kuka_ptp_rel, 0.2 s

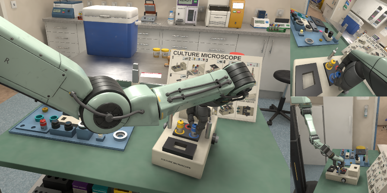R joints 70 43 56 38 -94 -81, 421 -560 117, 2 0 -100, 96 27 2, 7, tips 17 39 149, 23 75 150, 8 54 84, -13 50 75. Torso joints 743. Camera -233 -367 561, 89 -2 -45, -1 -100 3

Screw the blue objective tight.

PTP_REL {A1 0.00, A2 0.08, A3 -0.19, A4 -0.01, A5 0.08, A6 -0.05}
GRIP(6.2)
SET_thumb({thumb_x -2.4, thumb_y -14.0, thumb_z 3.8})
SET_index({index_x -2.3, index_y 13.7, index_z 3.3})
